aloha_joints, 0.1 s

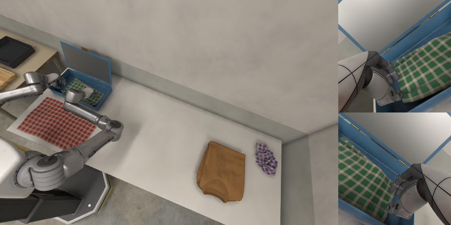R joints 53 20 -72 103 17 -91 86, 612 47 878, 4 0 -100, 100 0 4, 26, tips 15 30 134, 25 72 135, 7 72 135, -11 72 131. L joints 22 51 -36 117 23 -73 53, 614 300 878, 4 0 -100, -100 0 -4, 25, tips 15 -30 134, 25 -71 135, 6 -71 135, -11 -72 132. Torso joints 757. Base. Camera 142 -617 1982, 48 6 -87, 36 -92 14
[0.381, 0.889, -0.634, 2.050, 0.407, -1.268, 0.931, 0.24, 0.015, -0.030, 0.134, 0.025, -0.071, 0.135, 0.006, -0.071, 0.135, -0.011, -0.072, 0.132, 0.925, 0.357, -1.250, 1.798, 0.289, -1.583, 1.501, 0.25, 0.015, 0.030, 0.134, 0.025, 0.072, 0.135, 0.007, 0.072, 0.135, -0.011, 0.072, 0.131, 0.757, 0.000, 0.000, 0.000]

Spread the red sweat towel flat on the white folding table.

[0.396, 0.911, -0.615, 2.095, 0.442, -1.312, 0.937, 0.26, 0.015, -0.029, 0.134, 0.025, -0.073, 0.135, 0.006, -0.073, 0.135, -0.011, -0.073, 0.132, 0.945, 0.363, -1.227, 1.843, 0.316, -1.634, 1.497, 0.27, 0.015, 0.029, 0.134, 0.025, 0.073, 0.135, 0.007, 0.073, 0.135, -0.011, 0.073, 0.131, 0.756, 0.000, 0.000, 0.000]
